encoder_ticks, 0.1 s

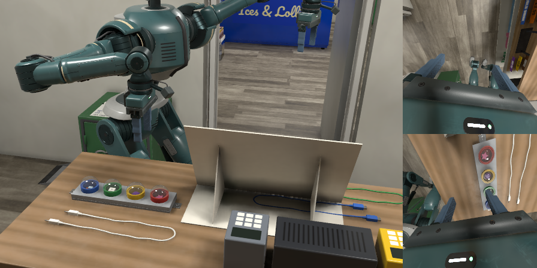R joints 105 98 -94 128 -85 100 10, 292 -410 964, 0 -1 -100, 34 -94 1, 69. L joints 126 45 -113 82 -66 98 -147, 500 290 1095, 0 0 -100, 0 -100 0, 110. Torso joints 350. Base. Camera 1024 -1256 1492, -48 76 -43, 84 54 1
3243,3164,981,3500,1079,3191,2165,69,3482,2563,768,2978,1294,3160,378,110,350,0,0,2048

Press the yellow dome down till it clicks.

3242,3164,980,3502,1080,3190,2167,69,3482,2563,768,2978,1294,3160,378,110,350,0,0,2048
